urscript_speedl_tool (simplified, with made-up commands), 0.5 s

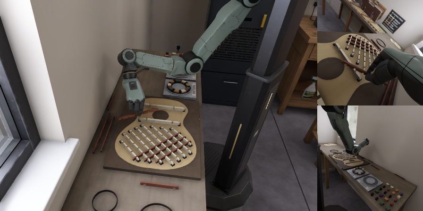R -57 780 944, 3 100 -4, 30 -5 -95, 0, tips 20 46 149, 22 66 150, 8 54 76, -14 52 67. Base. Camera 865, 3 61 79, 100 -5 0

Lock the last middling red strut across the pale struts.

speedl(in_tool([-0.046, 0.170, 0.051, 0.00, 0.02, -0.43]), a=5)
rq_move(255)
set_thumb([0.000, 0.000, 0.000])
set_index([0.000, 0.000, 0.000])
set_middle([0.000, 0.000, 0.000])
set_ring([0.000, 0.000, 0.000])
set_base([0.000, 0.000, 0.000])
